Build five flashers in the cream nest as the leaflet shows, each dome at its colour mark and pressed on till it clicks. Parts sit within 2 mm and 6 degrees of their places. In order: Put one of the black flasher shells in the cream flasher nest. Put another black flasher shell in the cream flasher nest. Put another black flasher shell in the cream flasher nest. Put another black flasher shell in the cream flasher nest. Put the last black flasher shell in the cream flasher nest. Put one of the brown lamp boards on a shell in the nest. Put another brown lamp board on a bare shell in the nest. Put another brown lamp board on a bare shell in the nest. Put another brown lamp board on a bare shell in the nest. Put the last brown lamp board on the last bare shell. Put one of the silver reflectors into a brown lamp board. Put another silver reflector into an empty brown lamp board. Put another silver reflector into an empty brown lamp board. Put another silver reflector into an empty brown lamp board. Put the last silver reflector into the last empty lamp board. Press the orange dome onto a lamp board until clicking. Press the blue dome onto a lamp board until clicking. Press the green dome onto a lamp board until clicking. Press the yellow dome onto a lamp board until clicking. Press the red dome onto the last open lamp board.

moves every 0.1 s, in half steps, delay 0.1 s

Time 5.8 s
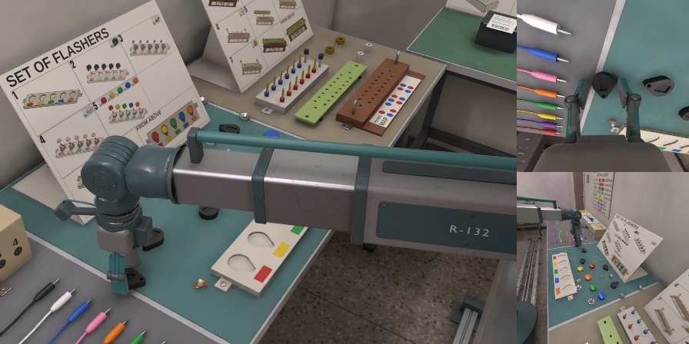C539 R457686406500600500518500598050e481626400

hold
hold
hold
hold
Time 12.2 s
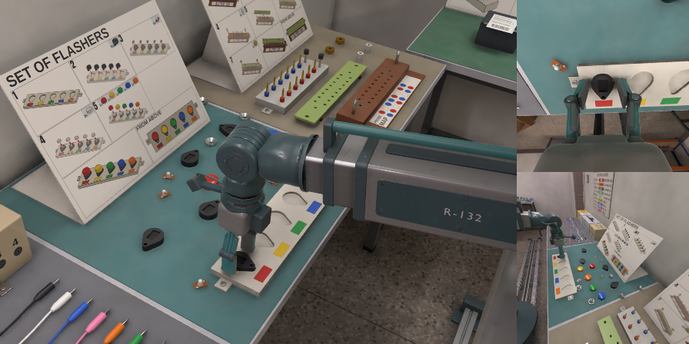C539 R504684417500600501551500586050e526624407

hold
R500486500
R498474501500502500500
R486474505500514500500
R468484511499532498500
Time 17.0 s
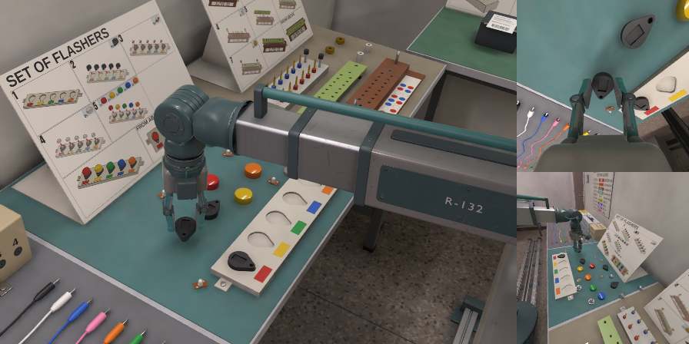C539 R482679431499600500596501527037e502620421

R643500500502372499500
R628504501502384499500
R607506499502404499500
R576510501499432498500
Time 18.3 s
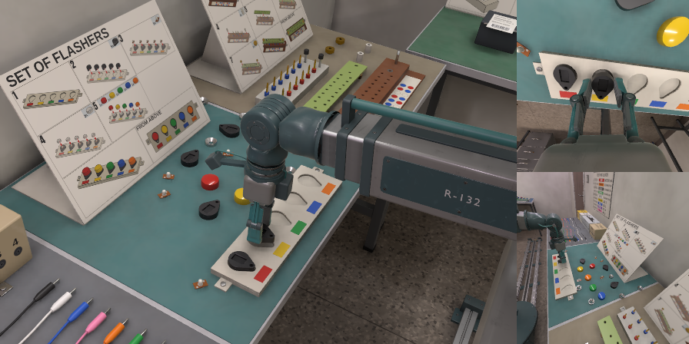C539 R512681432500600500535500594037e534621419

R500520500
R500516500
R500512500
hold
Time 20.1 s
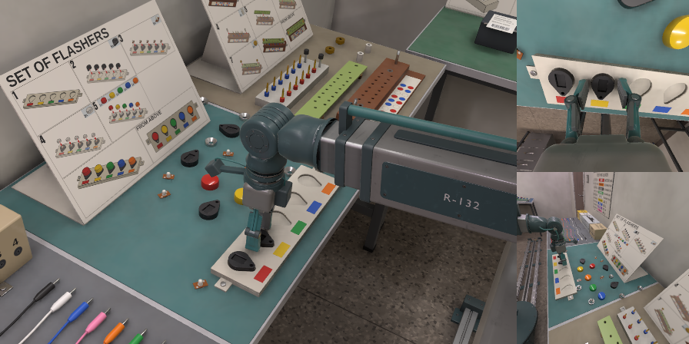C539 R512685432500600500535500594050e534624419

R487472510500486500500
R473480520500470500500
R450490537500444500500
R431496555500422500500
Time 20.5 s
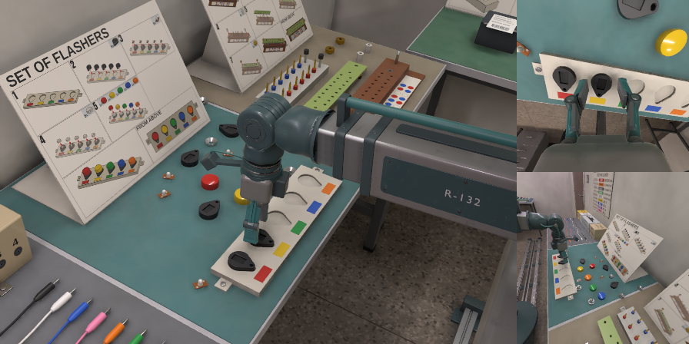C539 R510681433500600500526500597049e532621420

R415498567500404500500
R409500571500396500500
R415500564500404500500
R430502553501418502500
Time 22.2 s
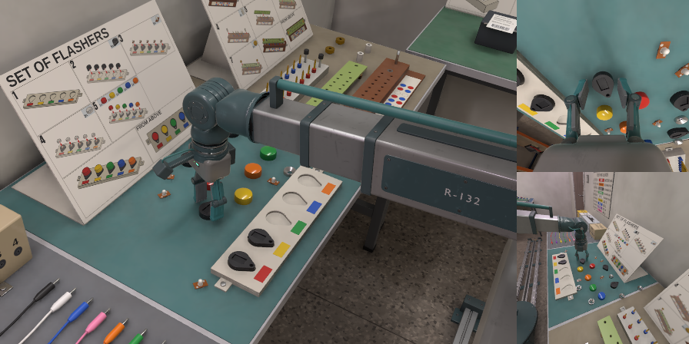C539 R488686450500600500443500582050e509626437

hold
hold
R500500500500502500477
hold
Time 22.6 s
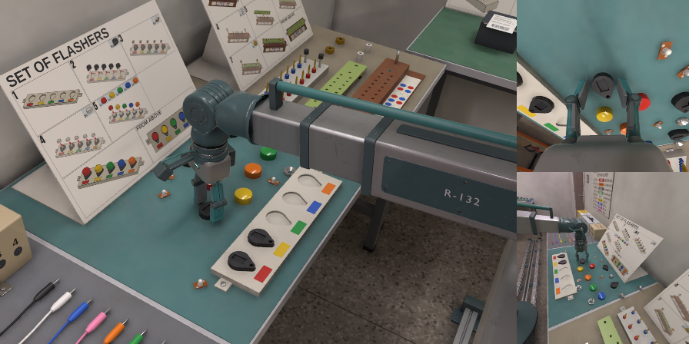C539 R488687450500600500443500582050e509626437

hold
hold
hold
hold
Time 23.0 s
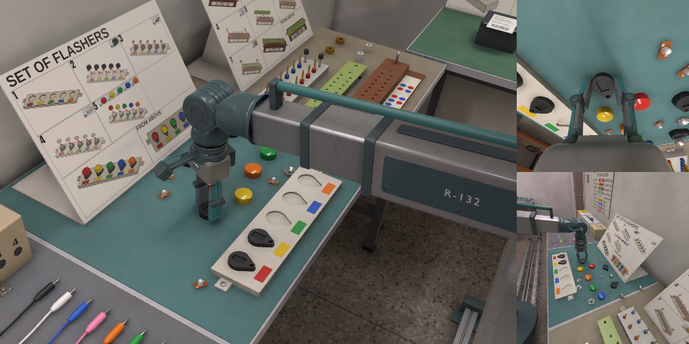C539 R488687450500600500444500583038e509626437

hold
hold
R500482500
R502464499500502500500
R512452499500516500500
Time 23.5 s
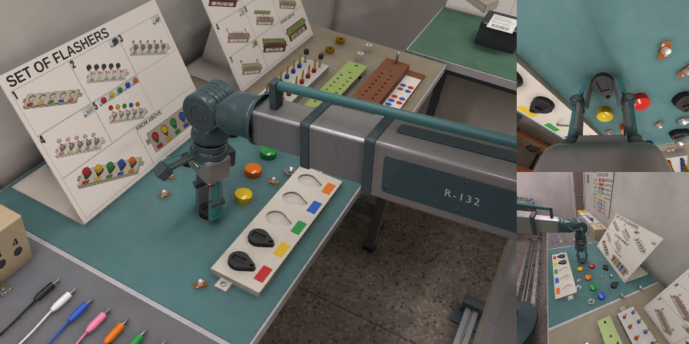C539 R488686450500600500444500583037e509626437

R528456497500534500500
R551470494500564500500
R571486491500588500500
R587496489500608500500
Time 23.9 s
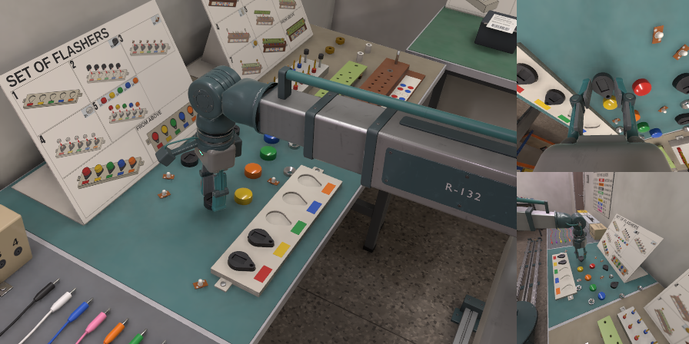C539 R492679450500600500458500591037e513620436

R594498489499620498500
R599500488499626498500
R597500489499626498500
R587504489502612499500
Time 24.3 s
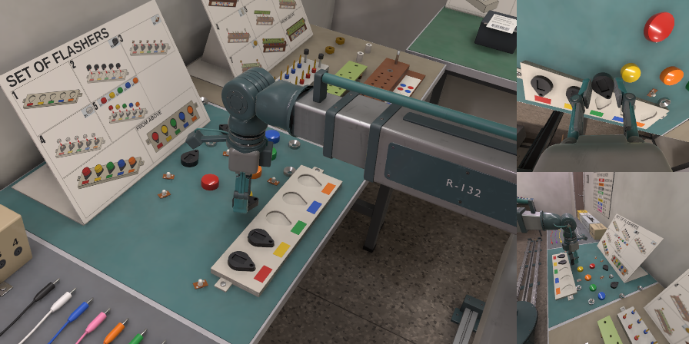C539 R506679448500600500520500598037e527619434

R571506491502594499500
R550510493502566499500
R532512496500542500500
R516510498500522500500
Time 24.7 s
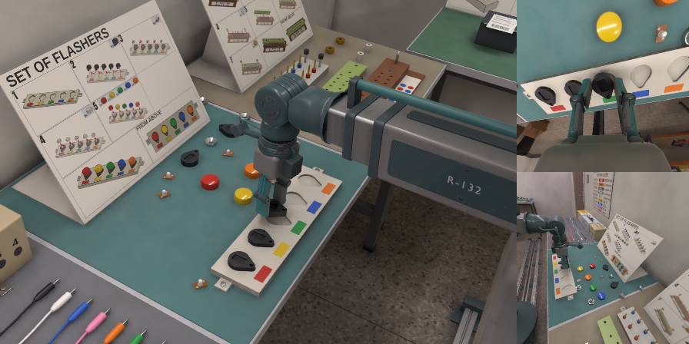C539 R519679447500600500569500572037e538620431

hold
hold
R500500500
hold
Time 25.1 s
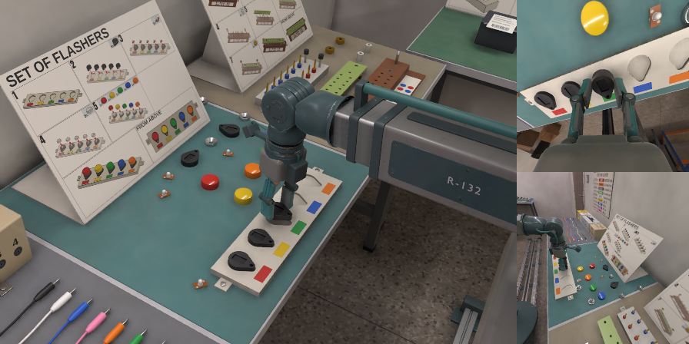C539 R521681446500600500576500565037e540621430

hold
R500506500
R500514500
R500520500500502500500
R500520500
R500516500
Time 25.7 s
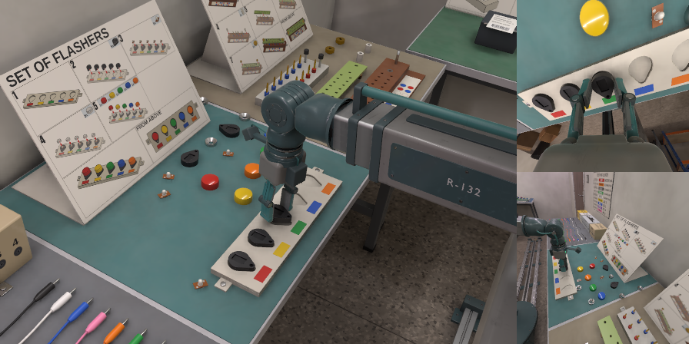C539 R521683446500600500576500565037e540622430

R500512500
hold
hold
hold
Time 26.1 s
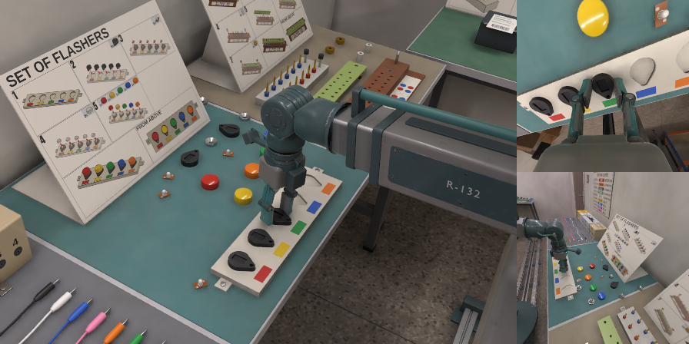C539 R521685446500600500576500565037e540624430

R500502500500500500512
hold
hold
hold
hold
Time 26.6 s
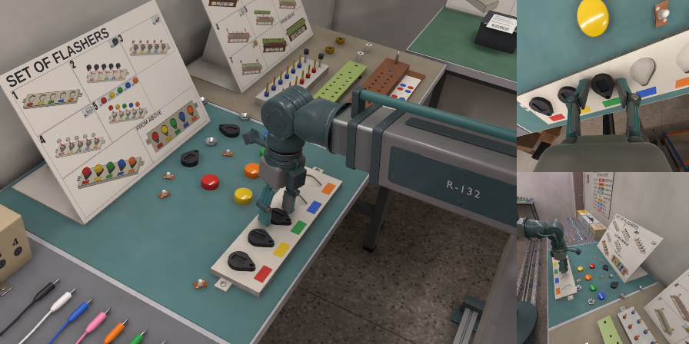C539 R521685446500600500576500565050e540624431

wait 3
R500486500
R497474502500496500500
R485472514500482500500
R469478528500462500500
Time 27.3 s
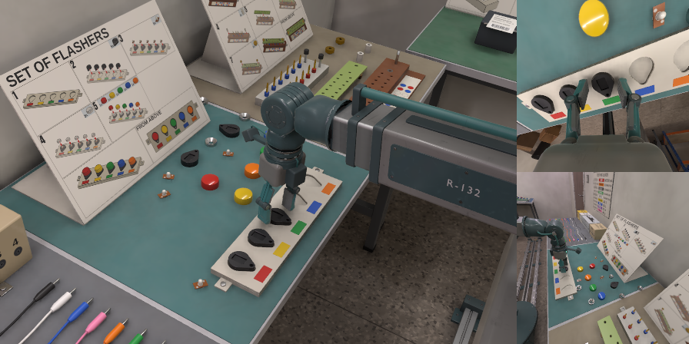C539 R521682447500600500576500566050e540623431

R445490554499432498500
R421496575500406500500
R404498592500384500500
R393500601500372500500
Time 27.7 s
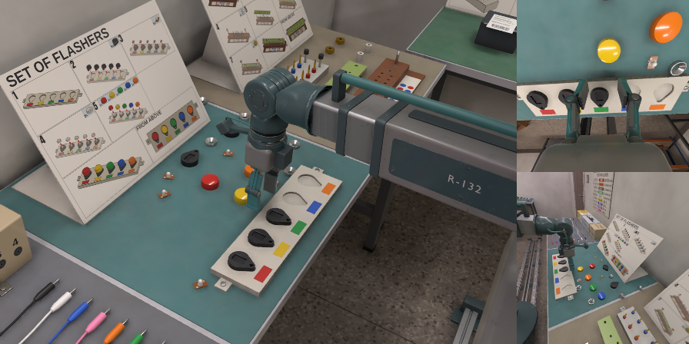C539 R512680455500600500546500589049e533621437

R391500605500366500500
R389500606500364500500
R388500607500364500500
R391500605500366500500
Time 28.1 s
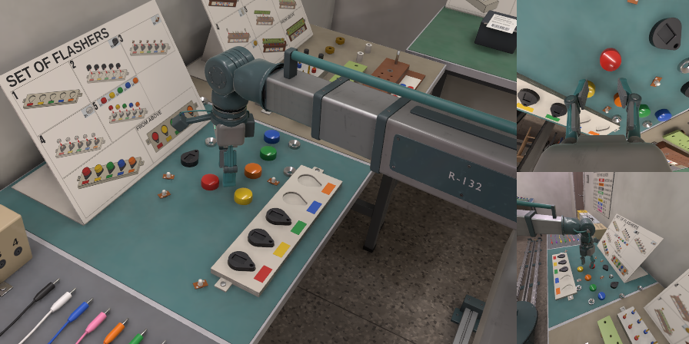C539 R494680472500600500474500596049e515621454

R403502593501380502500
R421502577501400502500
R444506555501430502500
R464510535500454500500
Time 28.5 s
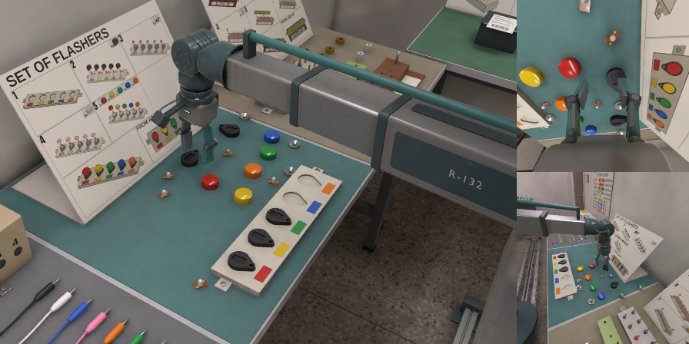C539 R479681487500600500421500561049e499622469

hold
hold
hold
hold
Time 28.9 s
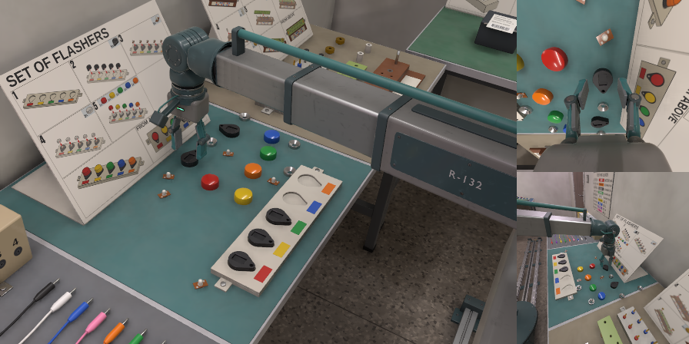C539 R475682490500600500413500549049e494623474

R500508500
R498516501
R498522501
R498524501
R500520500
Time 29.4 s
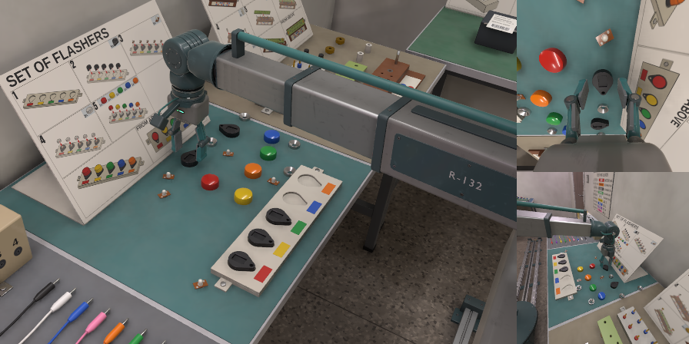C539 R475684490500600500413500549049e494625474

hold
R500506500
hold
R500502500500498500477
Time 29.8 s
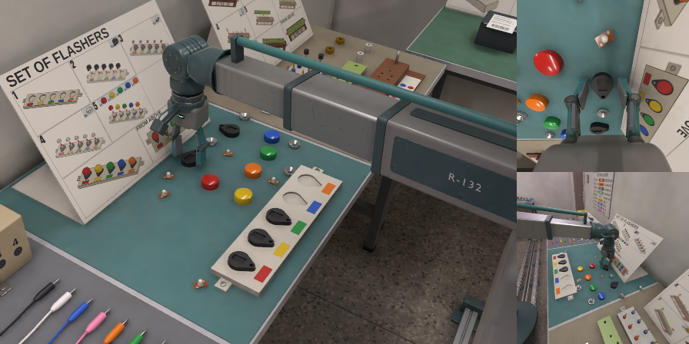C539 R475686490500600500413500549050e494627474

hold
hold
hold
hold
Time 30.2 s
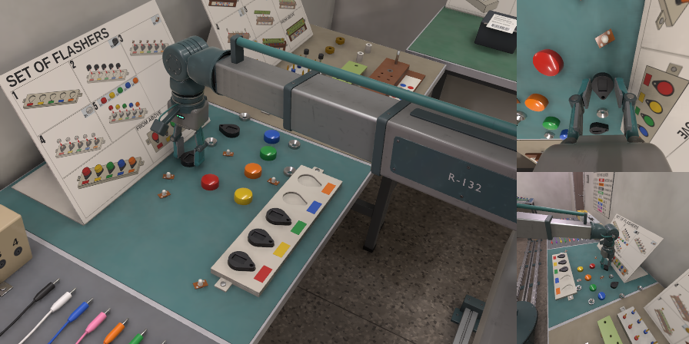C539 R475687490500600500412500548037e494627474

hold
hold
hold
hold
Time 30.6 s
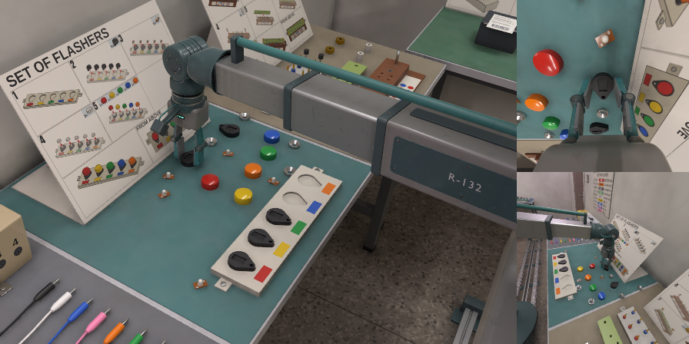C539 R475687490500600500412500548037e494627474

hold
R500482500
R503464498500504500500
R517452490500514500500
R537456480500532500500
R566470465500556500500
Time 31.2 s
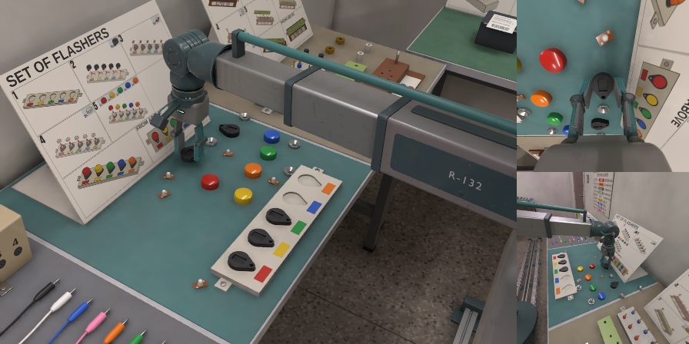C539 R476682490500600500413500550037e494623473

R593484450500578500500
R614494439500596500500
R627500432500604500500
R630500430500610500500
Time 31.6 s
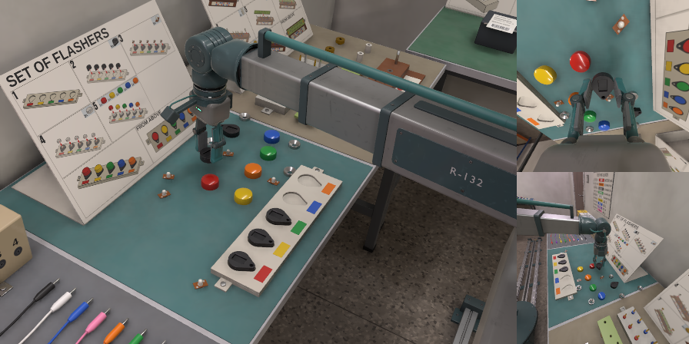C539 R489678483500600500438500578037e507620466

R633500430500612500500
R631500429500612500500
R630500430499610498500
R616504438499598498500
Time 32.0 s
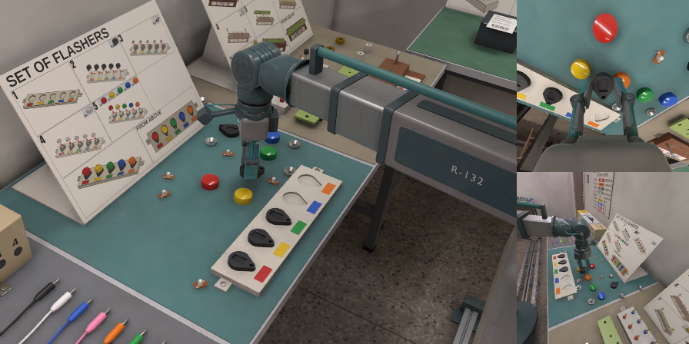C539 R510679471499600500495500600037e528620454

R597506449499582498500
R566510465499558498500
R542512479499538498500
R522510489
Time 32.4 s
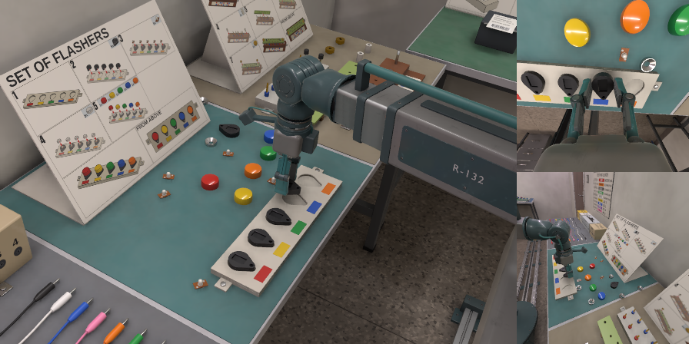C539 R527679462500600500542500591037e544620444

R508506494500508500500
hold
R500500500
hold
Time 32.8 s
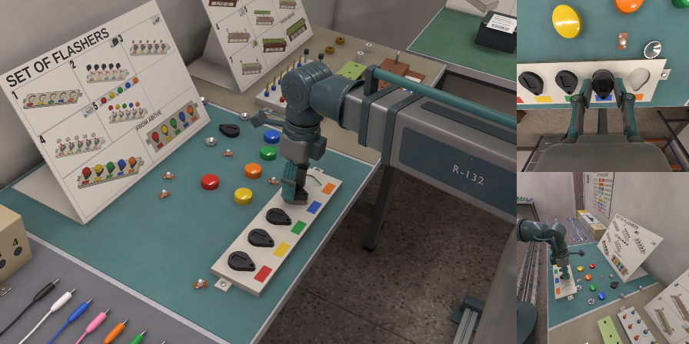C539 R530681461500600500550500587037e546621443

hold
R500506500
R500514500
R500520500
R500520500
R500516500
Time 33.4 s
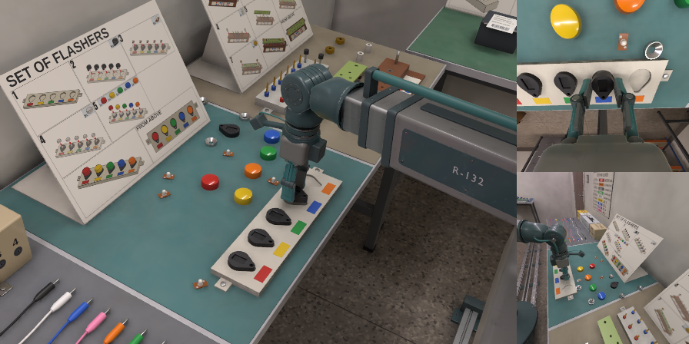C539 R529682461500600500550500587037e546622443

R500512500
R500508500
hold
hold
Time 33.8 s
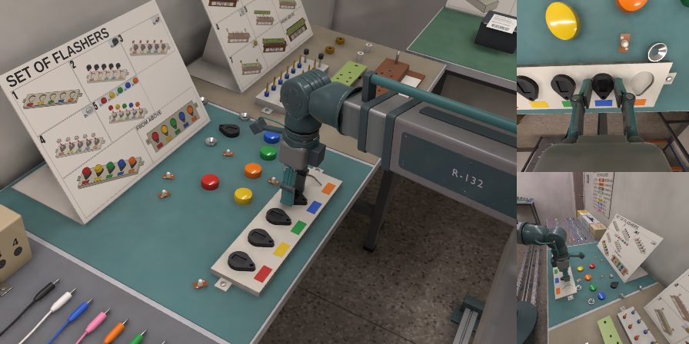C539 R530685461500600500550500587037e546624443

R500502500500500500513
hold
hold
hold
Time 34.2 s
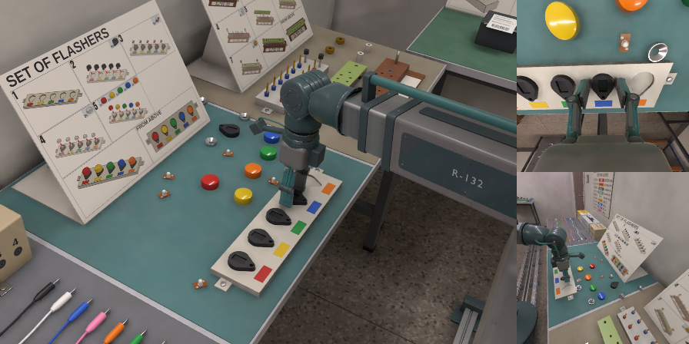C539 R530685461500600500550500587050e546624443

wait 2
R500486500
R497474502
R490472517
R479478538500498500500
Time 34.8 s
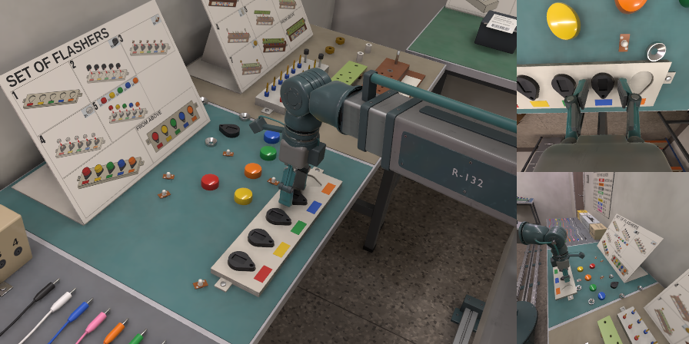C539 R529683461500600500550500587050e546623443

R461490572500496500500
R443496601500494500500
R431498622500492500500
R424500635500492500500
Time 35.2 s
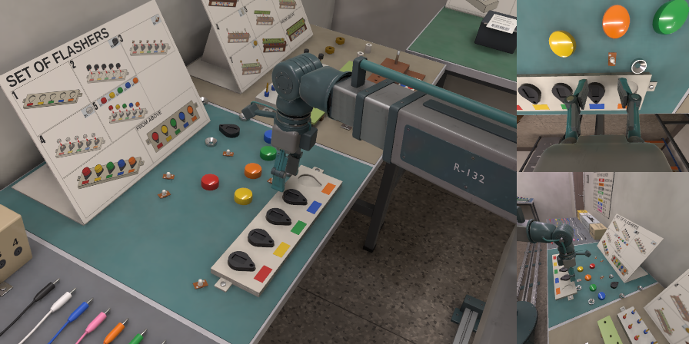C539 R524680470500600500548500587050e541621452

R422500639502490499500
R420500640502490499500
R420500640502490499500
R423500638501492502500
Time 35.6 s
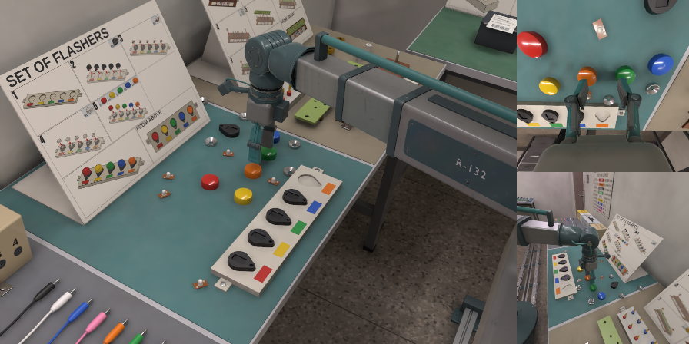C539 R512680492500600500544500590050e528621473

R430502623501492502500
R443502603
R459506571500496500500
R476510545
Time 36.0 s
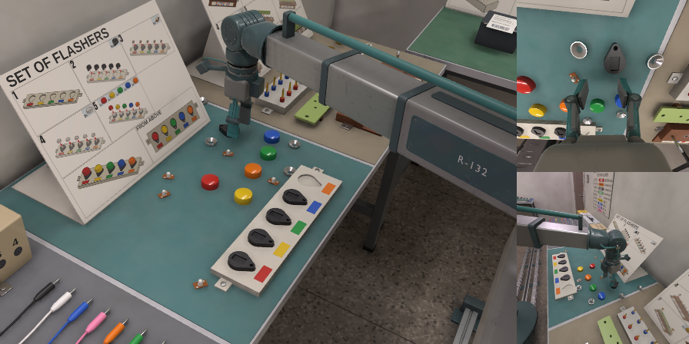C539 R500681513500600500540500592050e516622493

R488508521500498500500
hold
hold
hold
